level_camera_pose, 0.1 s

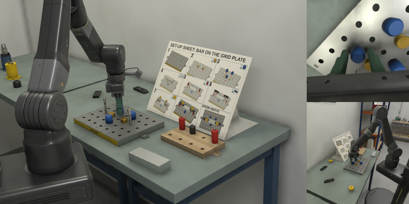R -176 643 1569, 0 100 0, 4 0 -100, 40. Camera 1547, -3 37 93, 100 7 0
R456661642500600500504500400040

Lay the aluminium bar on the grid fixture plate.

R456659642500600500503500400040
